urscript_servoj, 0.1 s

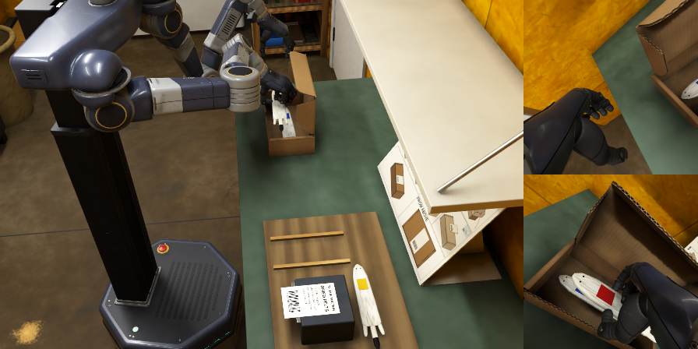R joints -27 83 -99 69 50 -80 95, 403 235 928, -1 0 -100, 98 18 -1, 19, tips 17 23 106, 17 69 108, 6 45 63, -10 43 56, -22 42 51. L joints 62 30 -10 107 28 -109 -27, 370 472 972, -8 -2 -100, -98 -17 9, 66, tips 15 -6 125, 21 -87 126, 4 -87 126, -13 -87 121, -28 -90 109. Torso joints 606. Base. Camera 574 -1123 1870, -13 73 -67, 99 13 -5
servoj([-0.4793, 1.4501, -1.7320, 1.2114, 0.8666, -1.3910, 1.6520]) # right
rq_move(205) # right
set_thumb([0.017, 0.023, 0.106]) # right
set_index([0.017, 0.069, 0.108]) # right
set_middle([0.006, 0.045, 0.063]) # right
set_ring([-0.010, 0.043, 0.056]) # right
set_little([-0.022, 0.042, 0.051]) # right
servoj([1.0771, 0.5273, -0.1757, 1.8705, 0.4829, -1.9052, -0.4627]) # left
rq_move(81) # left
set_thumb([0.015, -0.006, 0.125]) # left
set_index([0.021, -0.087, 0.126]) # left
set_middle([0.004, -0.087, 0.126]) # left
set_ring([-0.013, -0.087, 0.121]) # left
set_little([-0.028, -0.090, 0.109]) # left
set_torso([0.606])
set_base([0.000, 0.000, 0.0000])

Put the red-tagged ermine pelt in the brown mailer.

servoj([-0.5409, 1.4315, -1.7305, 1.0663, 0.8655, -1.3249, 1.5998]) # right
rq_move(245) # right
set_thumb([0.017, 0.026, 0.105]) # right
set_index([0.018, 0.063, 0.106]) # right
set_middle([0.006, 0.045, 0.062]) # right
set_little([-0.021, 0.041, 0.052]) # right
servoj([1.0768, 0.5263, -0.1757, 1.8728, 0.4831, -1.9060, -0.4620]) # left
rq_move(80) # left
set_ring([-0.012, -0.087, 0.121]) # left
set_little([-0.027, -0.090, 0.109]) # left
set_base([0.000, 0.000, 0.0004])
